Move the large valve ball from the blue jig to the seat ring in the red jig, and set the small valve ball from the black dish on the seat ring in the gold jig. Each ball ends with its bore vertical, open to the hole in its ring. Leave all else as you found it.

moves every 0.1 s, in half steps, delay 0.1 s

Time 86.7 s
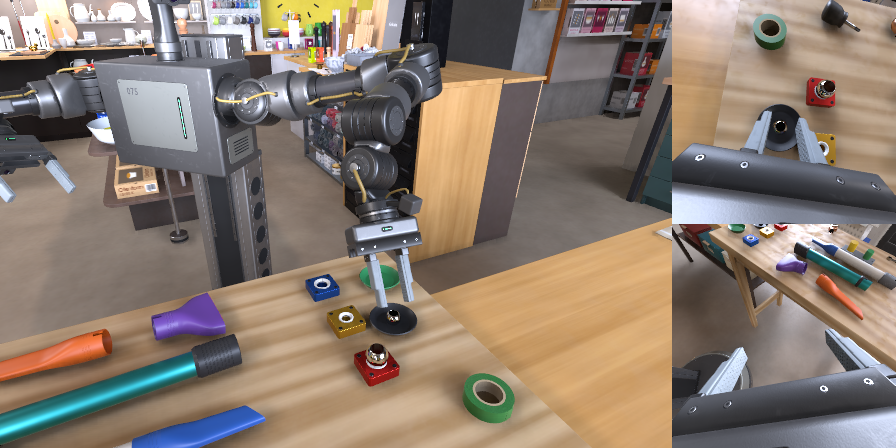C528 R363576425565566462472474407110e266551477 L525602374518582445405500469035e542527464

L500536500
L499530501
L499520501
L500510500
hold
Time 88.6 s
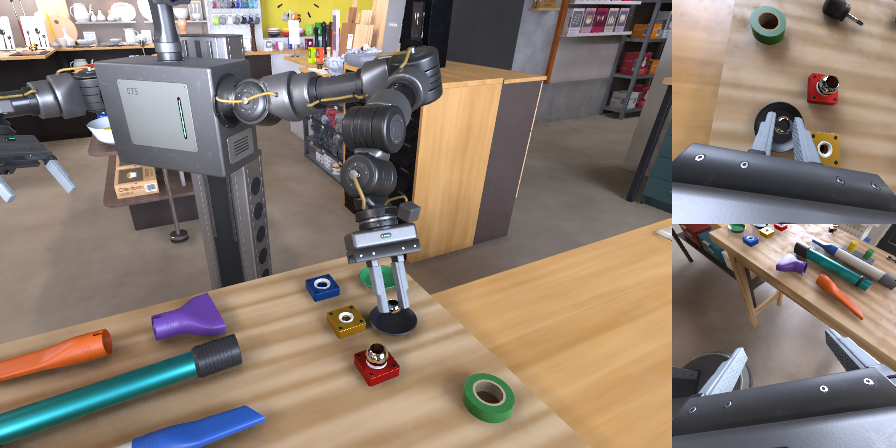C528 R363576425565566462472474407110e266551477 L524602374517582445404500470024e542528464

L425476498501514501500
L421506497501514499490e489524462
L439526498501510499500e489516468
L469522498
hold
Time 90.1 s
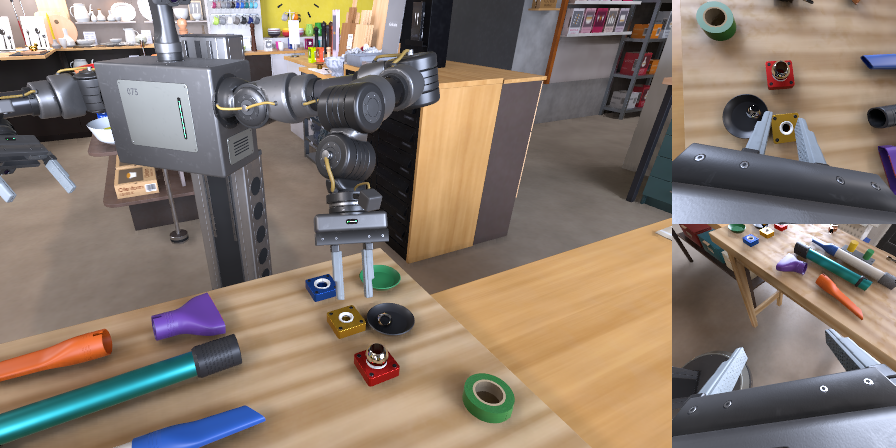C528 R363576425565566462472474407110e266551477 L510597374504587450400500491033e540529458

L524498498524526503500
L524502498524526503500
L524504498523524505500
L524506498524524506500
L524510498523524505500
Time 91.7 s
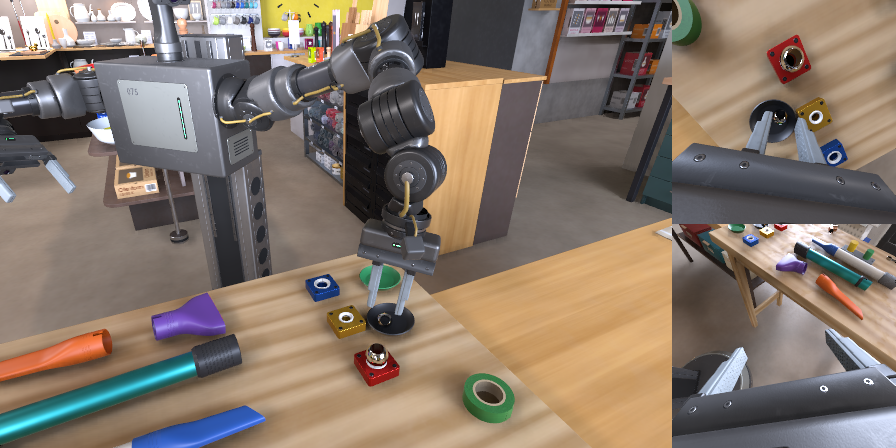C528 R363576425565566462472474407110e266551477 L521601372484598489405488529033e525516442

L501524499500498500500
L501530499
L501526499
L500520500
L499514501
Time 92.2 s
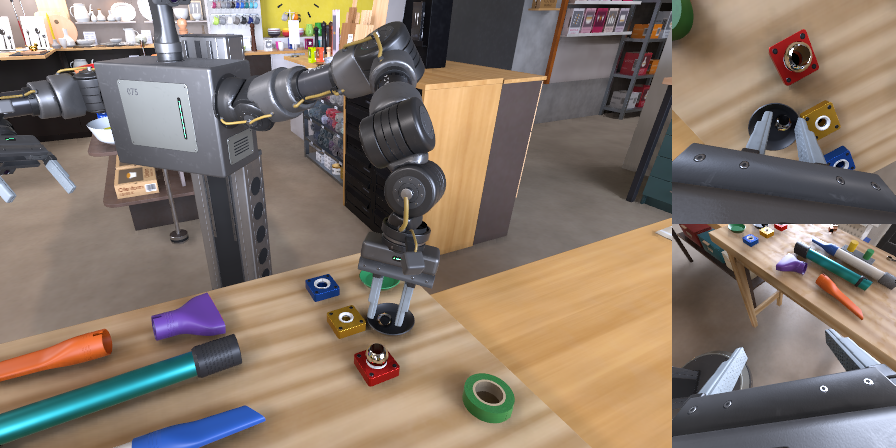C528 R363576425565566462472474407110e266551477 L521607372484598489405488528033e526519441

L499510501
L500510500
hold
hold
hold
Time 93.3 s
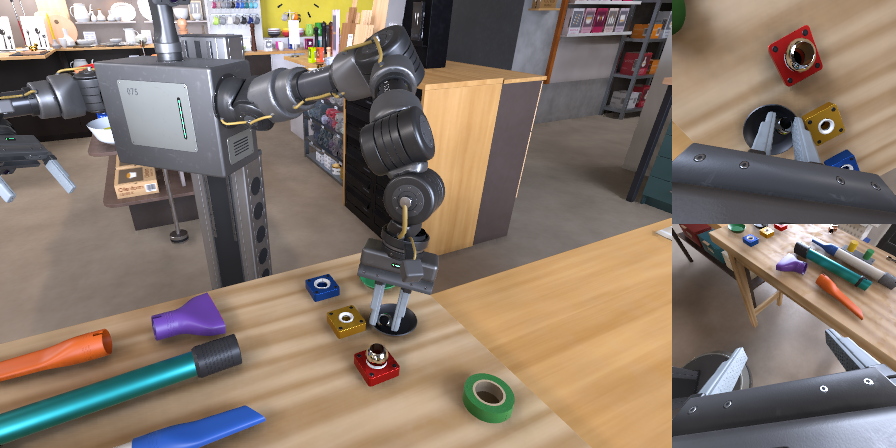C528 R363576425565566462472474407110e266551477 L521610372484598489405488528024e526520440

L500472500497500500504
L497460500490494499500
L494452503480486498500
L492456503474480498500
L489464503472478498500e554544565
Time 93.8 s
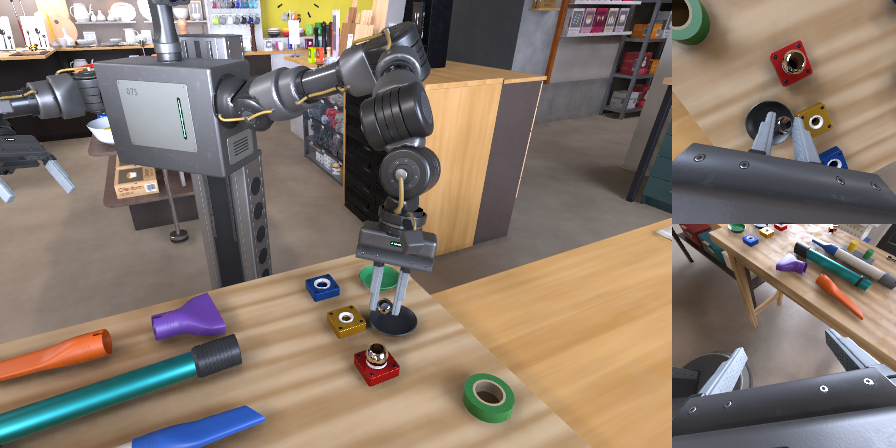C528 R362576425565566462472474407110e266551477 L520601372487597478403492522024e530519447

L482474502470478497500
L476480499469480495500e538556547
L472486501470480494500e525526540
L472490504470478497500
L470496505469478498500
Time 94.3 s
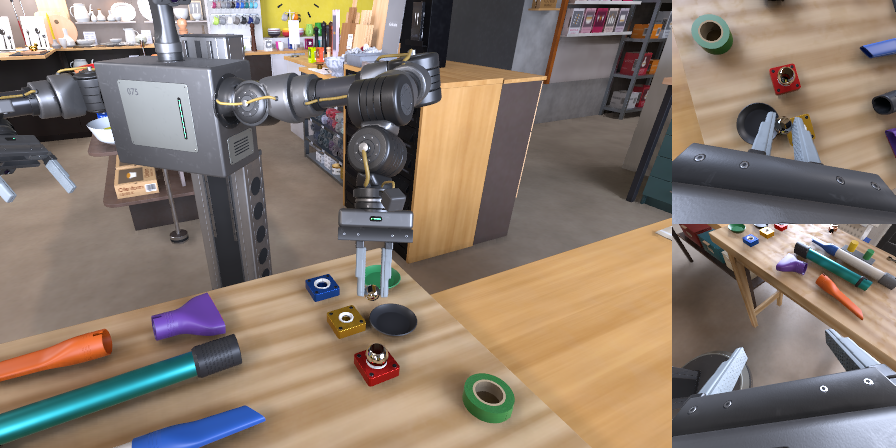C528 R363576425565566462472474407110e266551477 L515595373497587451400499504024e541530461

L470504505469478498500
L470512505470478497500
L472518504472480498500
L477524504477486498500
L486526503486490498500
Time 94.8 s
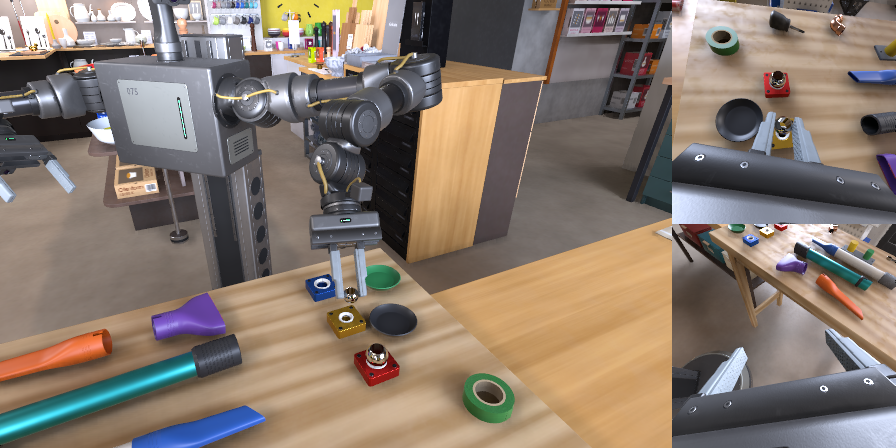C528 R363576425565566462472474407110e266551477 L507598374511570430401500485024e543531465

L493518502493496499500
hold
L500500500
hold
hold
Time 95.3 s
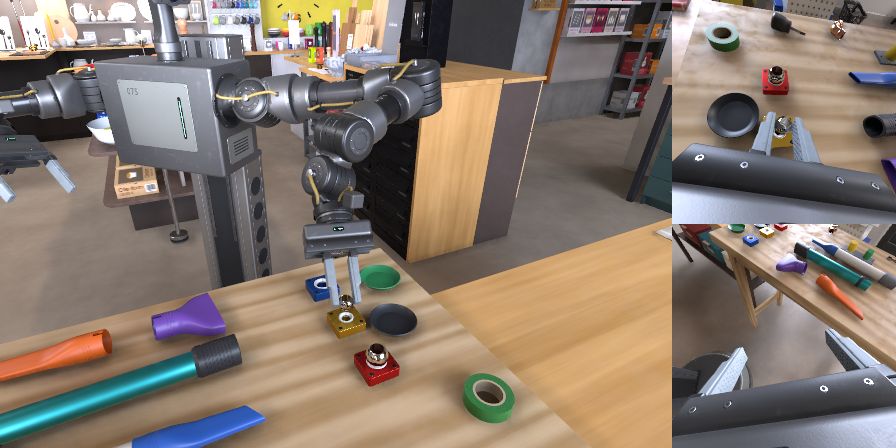C528 R363576425565566462472474407110e266551477 L506601374513567427402499482024e543534463

hold
L500512500497500506500
L500522500492500512500
L501520501493500510500
L501516501497500506500
L500514500
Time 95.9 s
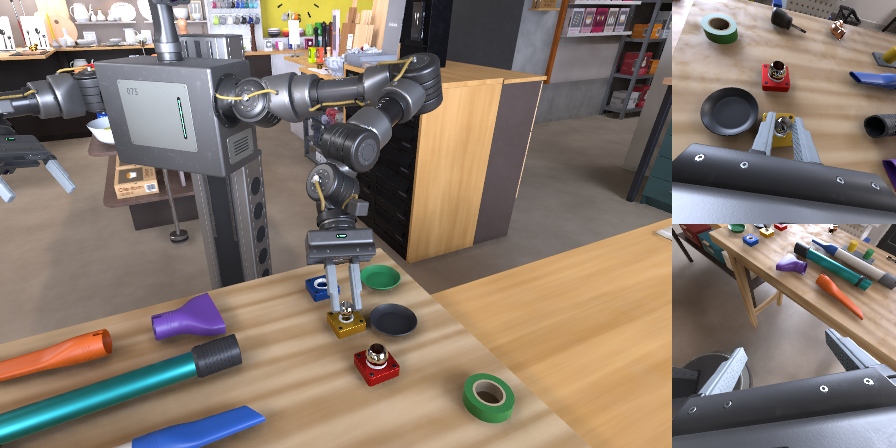C528 R363576425565566462472474407110e266551477 L506604374510565425402494482024e543532465

L499512501499500501500
L499506501
L500504500
hold
hold
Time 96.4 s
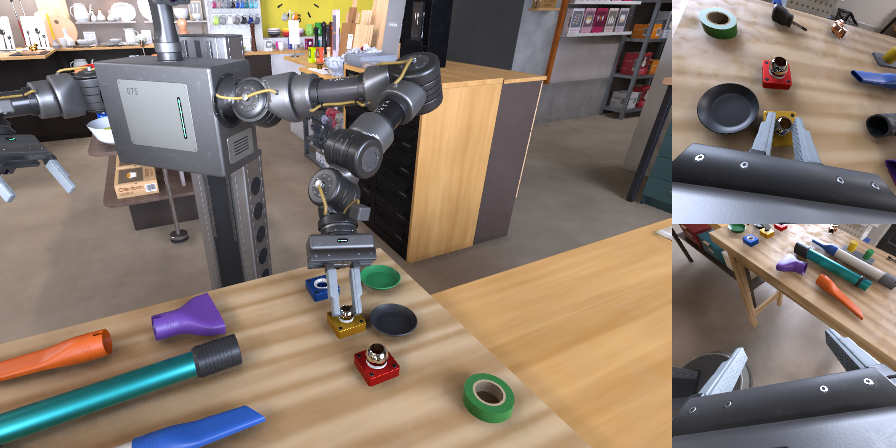C528 R362576425565566462472474407110e266551477 L506606374509564424402492482024e543532465

L500502500
L500502500500500500510
hold
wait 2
L500496500
L499482501
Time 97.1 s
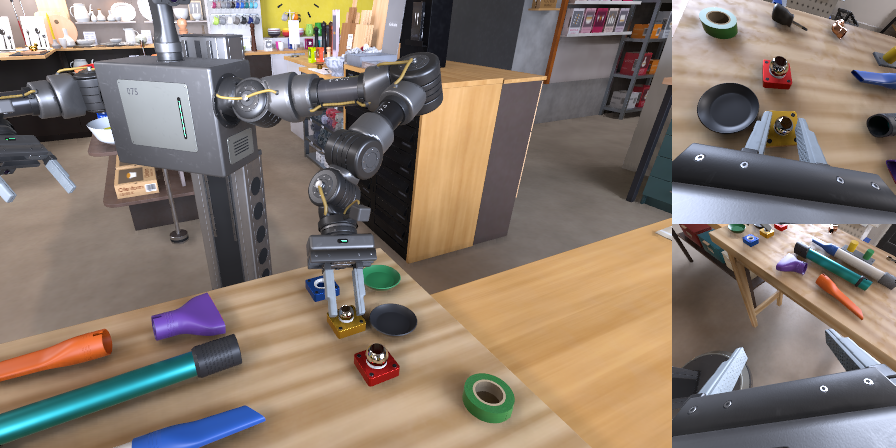C528 R363576425565566462472474407110e266551477 L506607374509564424402492482034e543532465

L499464507503500500510
L498442517510500498500
L497426524517502497520
L497422533525502496500e487454502
L498432537531500496512e481446494
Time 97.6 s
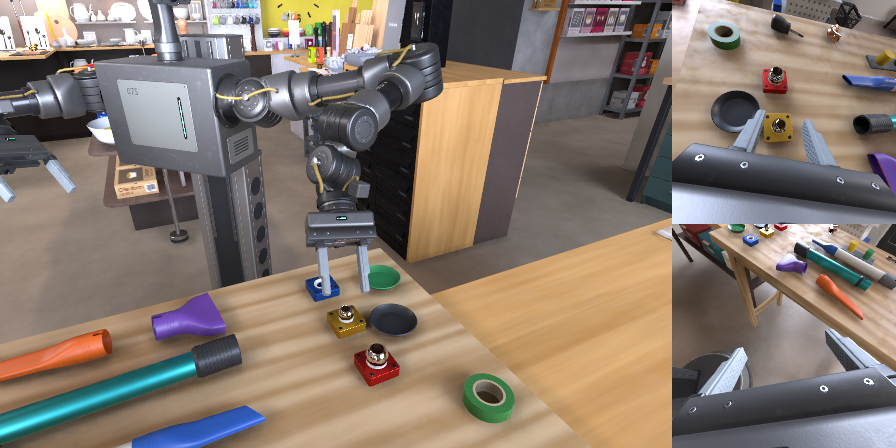C528 R363576425565566462472474407110e266551477 L506595377509569428402494482058e543526467

L500446533528500496500e480448492
L498462523518500498500
L499480513510500498500
hold
hold
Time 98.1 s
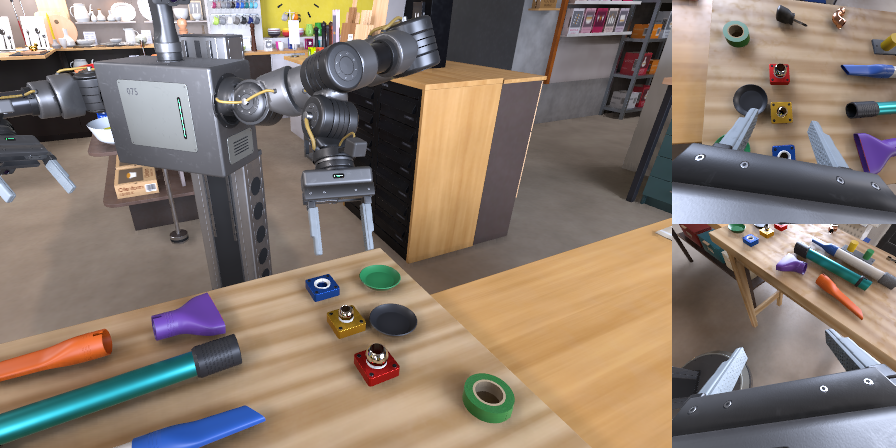C528 R362576425565566462472474407110e266551477 L505583384511581442402500482070e539515467

hold
L502508486500508500494
L503518470501516499482
L503530462503526497500
L502538460504534496482
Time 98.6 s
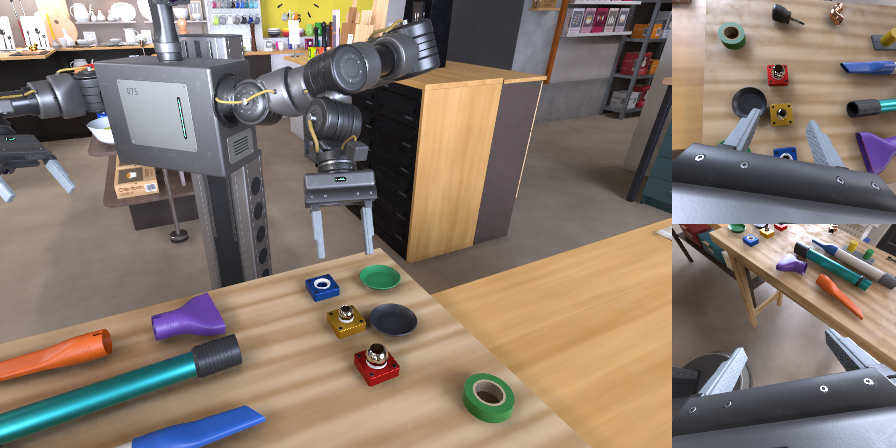C528 R362576425565565462472474407110e266551477 L506584381508581442401501487057e540518466

L499544469504538496500
L498552479503536494495
L497560489501528496500
L497564497503518497500
L499550499501508499500
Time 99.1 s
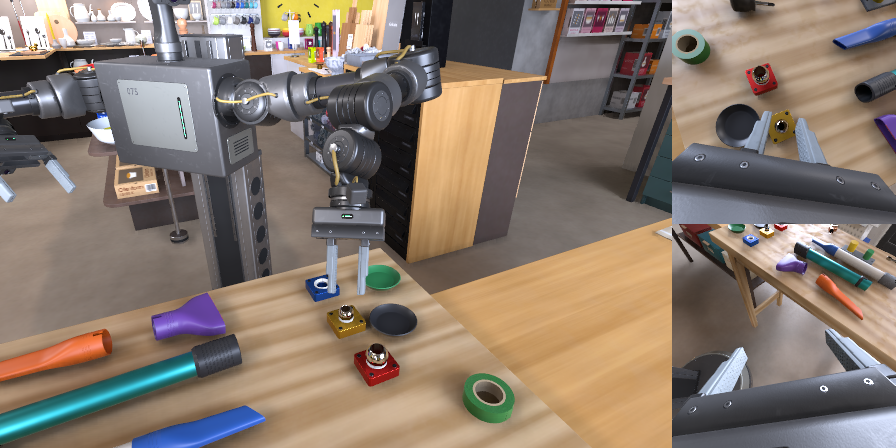C528 R363576425565566462472474407110e266551477 L506597374494583445402505518034e542529463

L500532500
L499520501
L499514501
hold
L500502500
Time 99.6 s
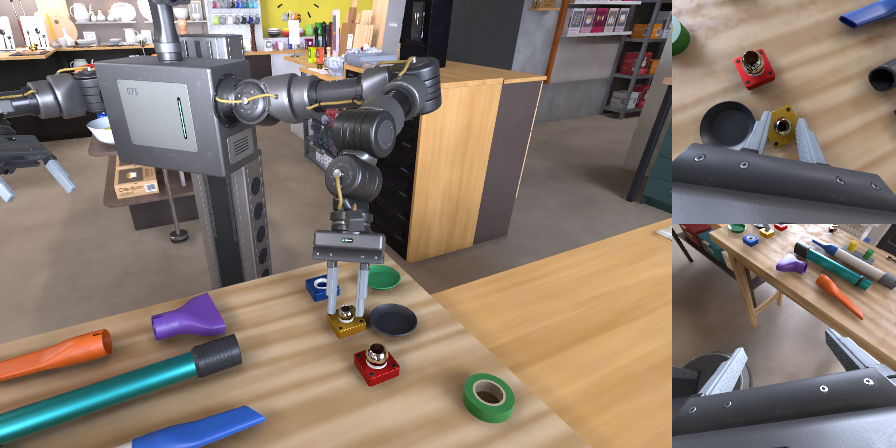C528 R363576425565566462472474407110e266551477 L505606374493584446402506521034e542533462

L500500500
hold
L500500500500500500483
hold
hold
hold
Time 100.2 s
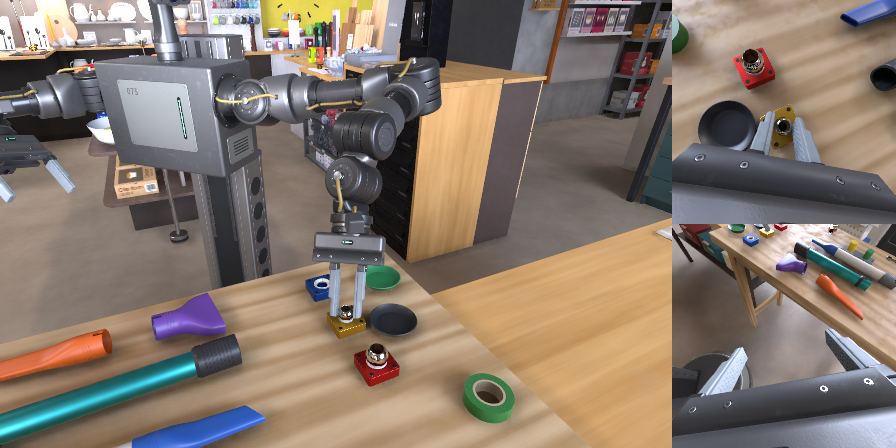C528 R363576425565566462472474407110e266551477 L505607374493584446402506521024e542533462

L500498500499500501500
L500496500499500504493
L500494500496500507504
L499496501493500513500
L499498501492500514500
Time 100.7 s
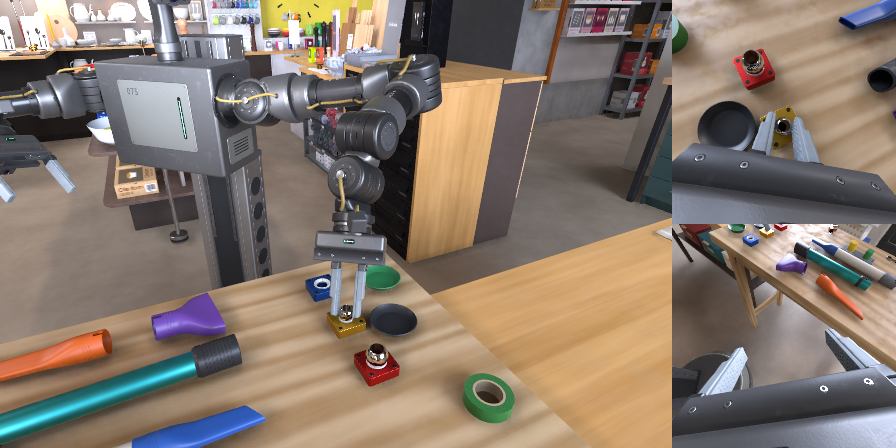C528 R363576425565566462472474407110e266551477 L505606374491583445402503521024e542531463

L501502501
L501504501
L500504500
hold
L500502500
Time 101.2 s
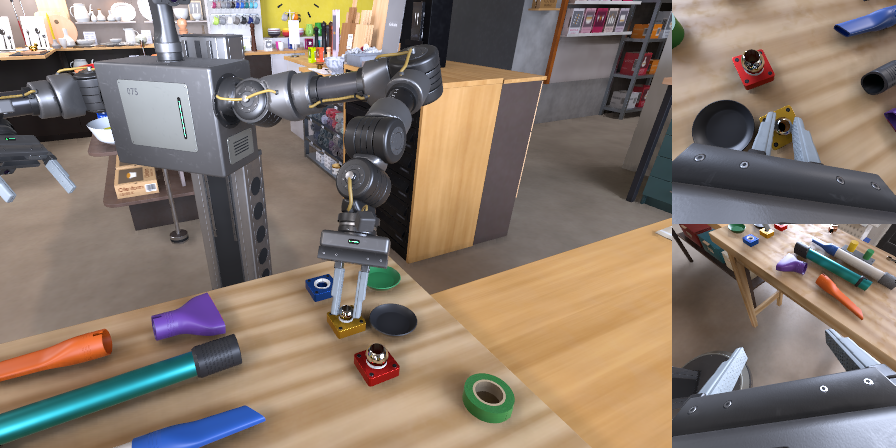C528 R363576425565566462472474407110e266551477 L505607374485580442402498521024e543529466

hold
L500502500500500500511
hold
hold
hold
L500496500
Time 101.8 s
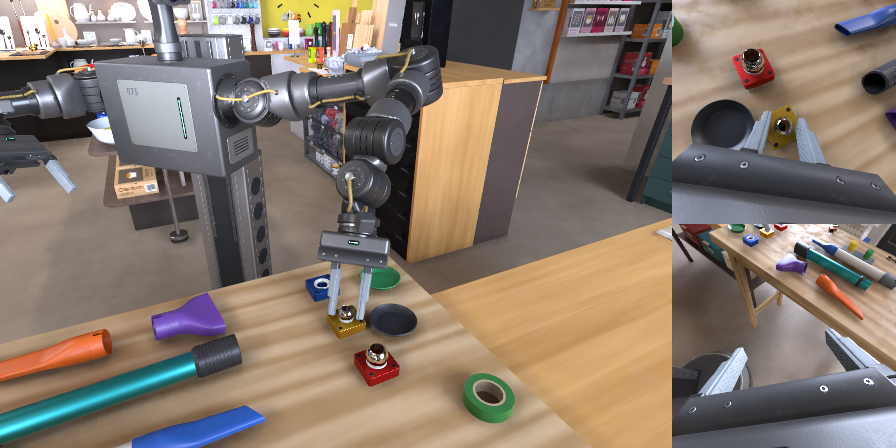C528 R363576425565566462472474407110e266551477 L505607374485580442402498521035e543529466

L500482506
L502466510500500500509
L503442520
L507424528500500500521
L510420536
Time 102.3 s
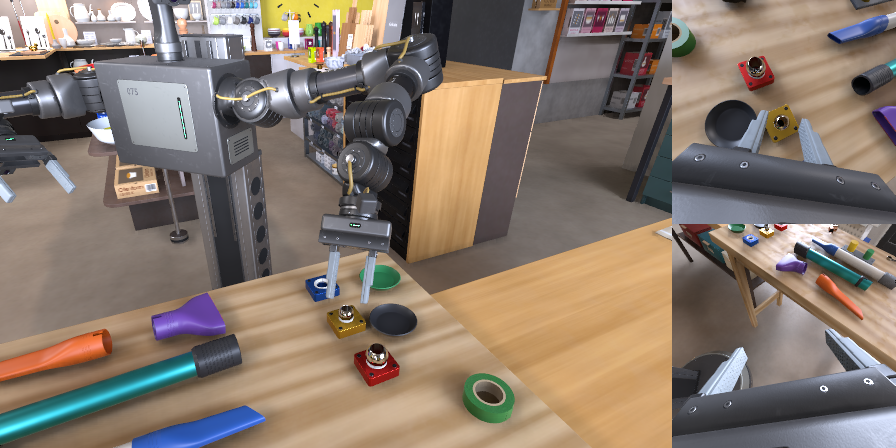C528 R363576425565566462472474407110e266551477 L506598377486580442402498521051e543524469

L510428539500502500512
L508446532
L506464522
L503484511
hold
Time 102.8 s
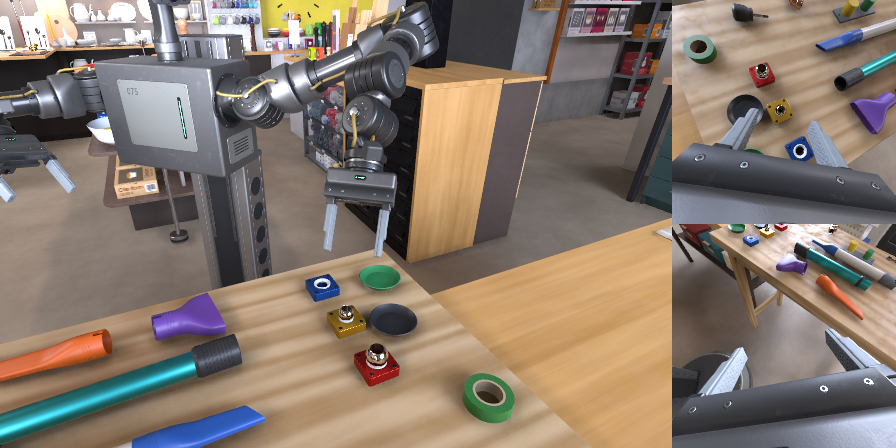C528 R363576425565566462472474407110e266551477 L508583385485580442402498522070e541510480

hold
hold
hold
hold
hold
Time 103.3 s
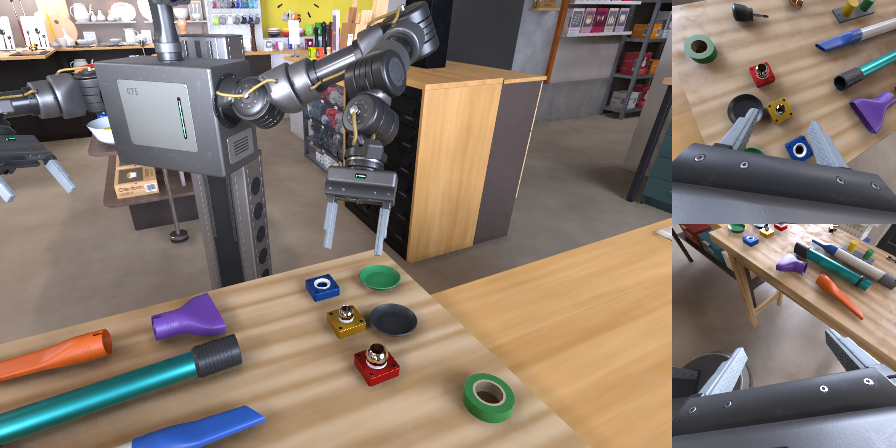C528 R363576425565566462472474407110e266551477 L508583385485580442402498522070e541510481

hold
hold
hold
hold
hold
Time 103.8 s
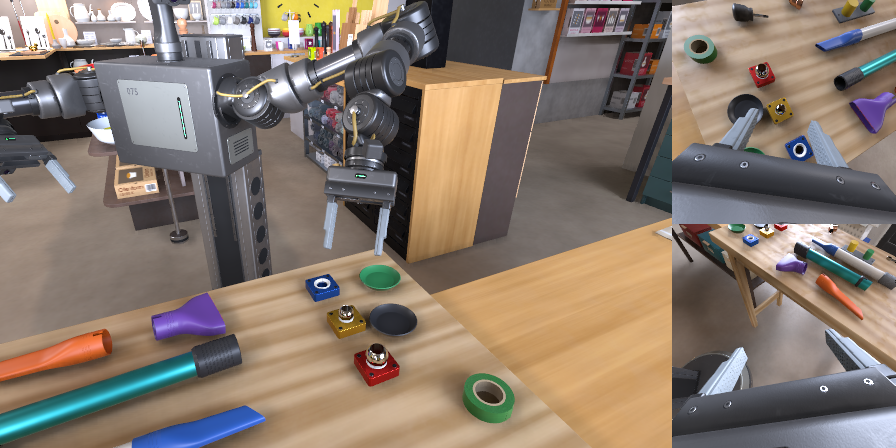C528 R363576425565566462472474407110e266551477 L508583385485580442402498522070e541510481

done
